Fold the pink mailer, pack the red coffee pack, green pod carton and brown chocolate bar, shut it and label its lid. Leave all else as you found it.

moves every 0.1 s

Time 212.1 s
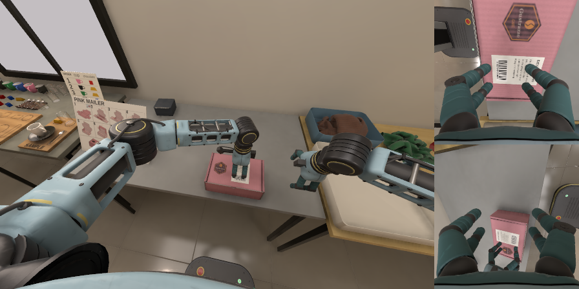C549 R571614316507593537483537409082t519451631i519549631m481549631r481452631e624560245 L524637334502600501516499599054t518537632i519467631m481467631r481536632e451569310

L451466495499490495500i500496500m500496500
L446468496499489494500r500500499
L445469496499488494500r500499500
L445468496499488495500
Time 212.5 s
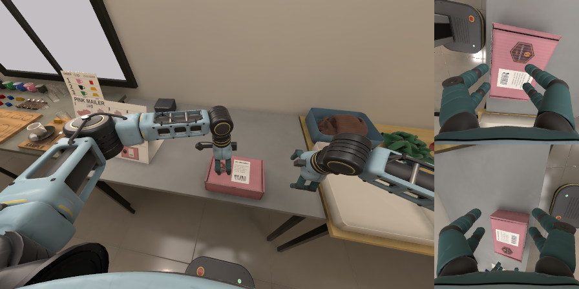C549 R571614316507593536483537409082t519451631i519549631m481549631r481452631e624560244 L508626332508600501504499600058t518537631i519463631m481463631r481537631e430565310

L445468495499488495500
L445469495499488495500
L448471495499489495500e447487475
L454474496500490495500e455487475
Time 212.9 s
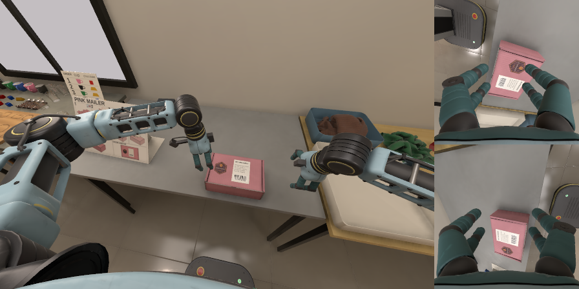C549 R571614316507593537483537409082t519451631i519549631m481549631r481452631e624560245 L490616331515599502490499600058t518537631i519463631m481463631r481537631e410562304

L468482497500493497500
hold
hold
hold
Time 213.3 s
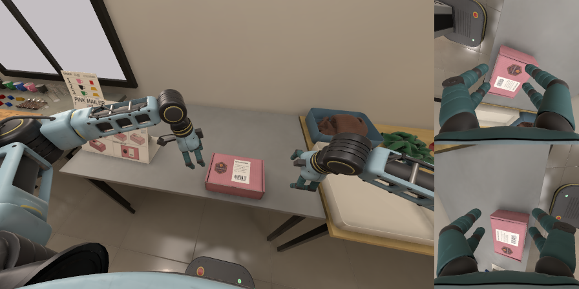C549 R571614316507593536483537409082t519451631i519549631m481549631r481452631e624560245 L483611331517598503484499599058t518537631i519463631m481463631r481537631e403559299

hold
hold
hold
hold
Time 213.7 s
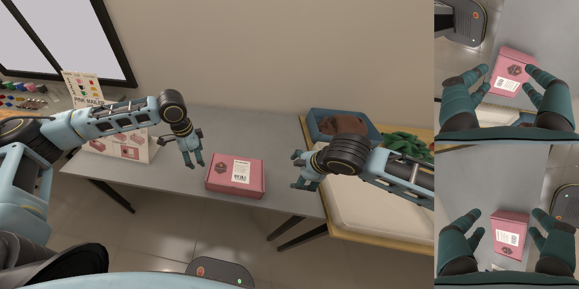C549 R571614316507593537483537409082t519451631i519549631m481549631r481452631e624560245 L483611331517598503484500599058t518537631i519463631m481463631r481537631e403559299

hold
hold
hold
hold
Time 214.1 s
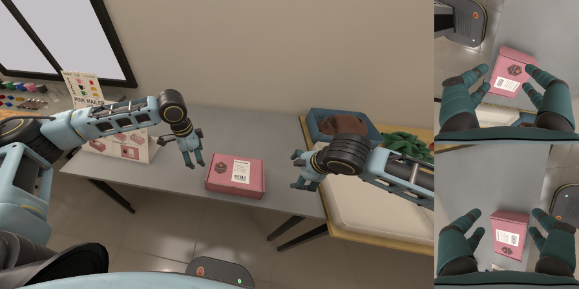C549 R571614316507593536483537409082t519451631i519549631m481549631r481452631e624560245 L483611331517598503484500599058t518537631i519463631m481463631r481537631e403559299

done
